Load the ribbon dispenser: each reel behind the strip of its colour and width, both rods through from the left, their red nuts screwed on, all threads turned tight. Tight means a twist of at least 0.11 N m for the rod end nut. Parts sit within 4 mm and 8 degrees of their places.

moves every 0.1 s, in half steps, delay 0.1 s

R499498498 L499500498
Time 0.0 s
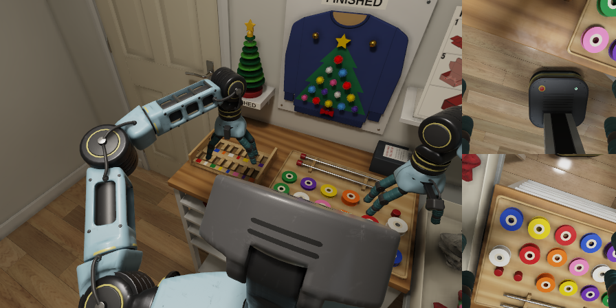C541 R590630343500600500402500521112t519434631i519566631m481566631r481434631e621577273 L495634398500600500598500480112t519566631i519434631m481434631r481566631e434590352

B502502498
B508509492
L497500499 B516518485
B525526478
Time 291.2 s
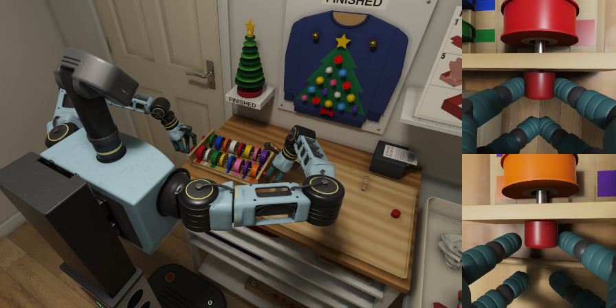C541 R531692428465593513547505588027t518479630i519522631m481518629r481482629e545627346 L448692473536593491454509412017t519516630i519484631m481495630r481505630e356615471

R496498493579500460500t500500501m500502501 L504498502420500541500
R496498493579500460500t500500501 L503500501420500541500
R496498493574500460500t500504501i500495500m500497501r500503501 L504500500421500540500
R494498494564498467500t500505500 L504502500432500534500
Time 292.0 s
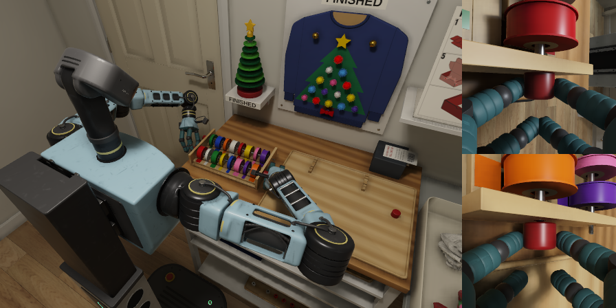C541 R531691428499564577532428561023t518481632i519520632m481517631r481483631e539627315 L448691473502564423467427440017t518516630i519484631m481495630r481505630e389631473

R497498499t500521490i500467484m500473485r500527485
R497498499502500499500t500522489i500466483m500474484r500527484
Rt500515494i500476489m500490494r500511494
Rt500511496i500480492m500494497r500506497
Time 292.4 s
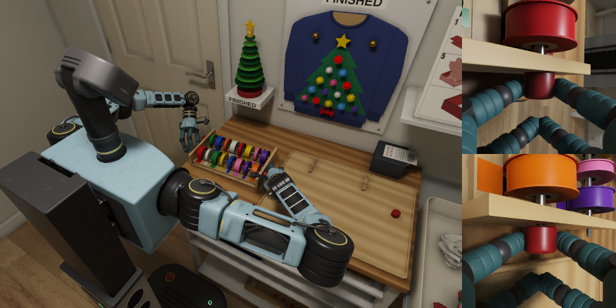C541 R531691428499562578531426559018t519484630i519519631m481505626r481495627e538627315 L449691473501562421468425441017t519516630i519484631m481495630r481505630e390632472

hold
hold
R500498500490502506500 L497500499510500494500
R500498500477504512500 L496498498525502487500e462466511
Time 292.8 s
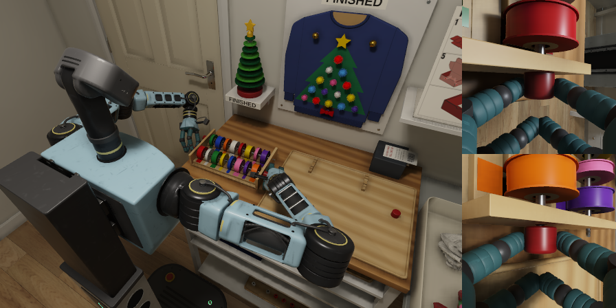C541 R531691428499563578532427560019t519483630i519519631m481506627r481494627e539627315 L449691473501563422468426440017t519516630i519484631m481495630r481505630e390632472

R500496500461502521500 L496496498542502477500
R500496500447502529500t500515494i500475489m500489494r500511494 L493496497554502470500
R498496501439500534500t500518493i500471486m500486492r500515492 L493496497563500465500
R498496501435498536500t500520491i500468483m500482489r500518489e528498586 L493496497566500463500
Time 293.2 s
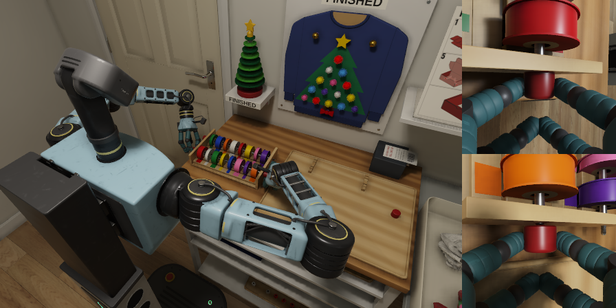C541 R531692428492578562541446573019t519483630i519519631m481506627r481494627e540628319 L449692473509579439460447426017t519516630i519484631m481495630r481505630e381625474

R498496501435498536500t500523489i500464479m500479486r500521486 L493496497568500462500
R499496503435498536500t500524488i500461476m500476484r500524484 L493496497568500462500
R502496503434500535500t500525487i500460475m500475483r500525482 L493496497568500462500e416464480
R502496503434500535500 L494498494568500462500
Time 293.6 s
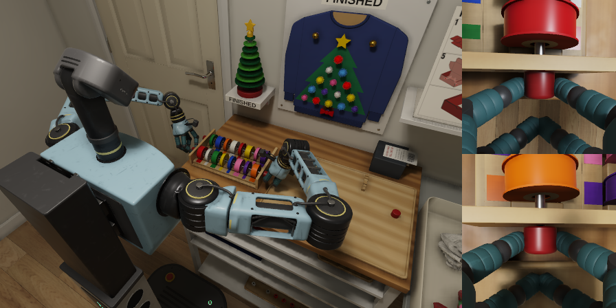C541 R531692428473592530547485587018t519484630i519518631m481505626r481495627e545628334 L449692473527593474453489413017t519516630i519484631m481495630r481505630e364617473

R502498503434500535500t499525487 L494498494566502463500
R502498503434500535500 L493498492566502463500e435514481
R502500503434500534500 L493500492566502463500e443540483
R503500501436500533500 L495500491564500462500
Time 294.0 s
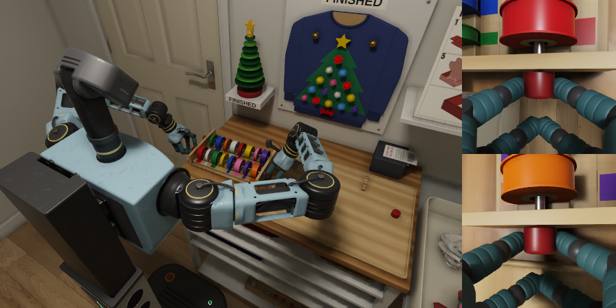C541 R530692428452587491545533583018t519484630i519518631m481505626r481495627e544629359 L449692474549586514455538419017t519516630i519483631m481495630r481505630e350616469

R503500501445500528500 L496500493557500466500
R502500499457500521500t500519491i500468483m500481488r500519487 L496498493545500473500
R501500497472500512500t500507498i500488496m500493497r500507497 L496498493527502484500
R501498497489500504500t500499500i500501500m500501500r500499500 L497498495510502494500
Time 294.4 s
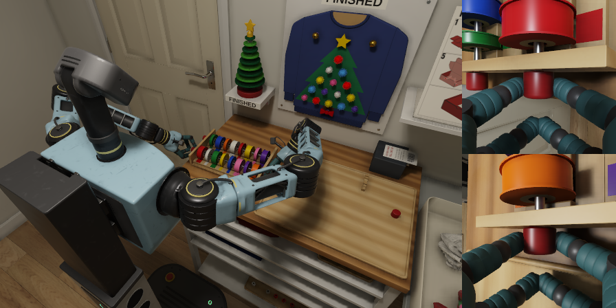C541 R530691428440574469538560570019t519483630i519518631m481506627r481495627e538633375 L449691474561570536464565434017t519516630i519483631m481495630r481505630e345624467

R500498496503500498500t500497500i500503500m500503500r500497500 L498498497489502504500
R497498495515500491500t500497500i500505500m500504500r500496500 L496498498471500515500
R499498494529500483500i500503500 L497498499449500528500
R497496495539500476500e531474423 L497496502432500538500e549448515
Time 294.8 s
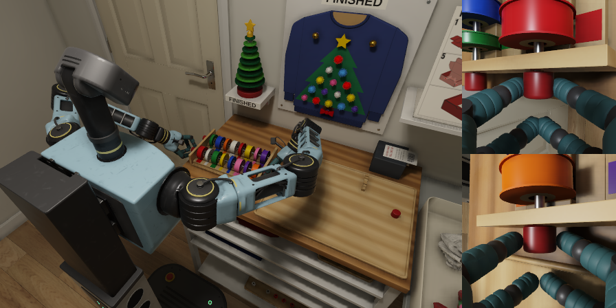C541 R530691428443578473540554574027t519480631i519522631m481509627r481491627e540632371 L449692474556578526459554426017t519516630i519483631m481495630r481505630e347620468

R498496497547500474500i500499500m500508502r500492502 L499496503420500545500
R495496496550500475500t500499500i500499500m500510503r500490503 L500496504414498547500
R495496499550502475500m500510503r500490503 L502496503411500546500
R495496499550502475500t500504500i500495500m500501502r500499502 L502498503412500543500
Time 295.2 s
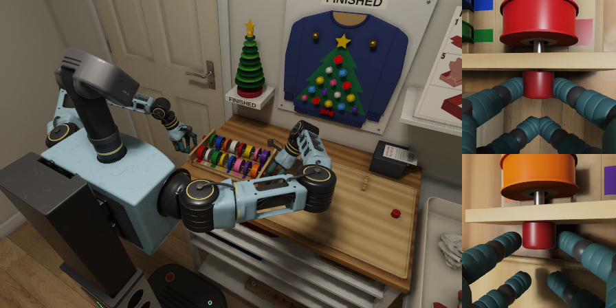C541 R531692428454589494545529584027t519479631i519522631m481516629r481484629e544629359 L448692474535593491453510412017t519516630i519483631m481495630r481505630e355615470

R495496499542500477500m500499502 L503496501424500536500
R493496497534500482500i500495500r500503501 L502496499442500528500
R496496498520500490500t500499501i500501500m500496501r500504501 L499496498464500517500
R496496498t500498500i500500499m500495500r500504500
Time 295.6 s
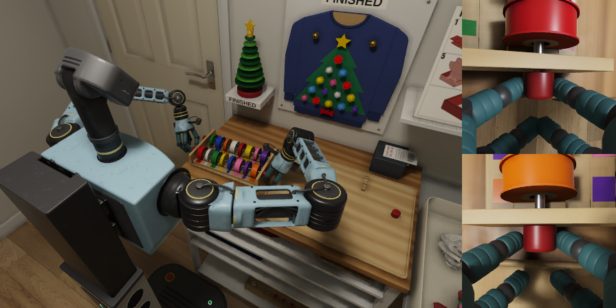C541 R530691428467593517548501588023t519481631i519521632m481517631r481484631e545628343 L448691473516586451456462419017t519516630i519483631m481495630r481505630e371621474

Rm500494500r500505500
Rm500494500r500505500
Rm500495500r500505500 L499500498
Rm500494500r500505500
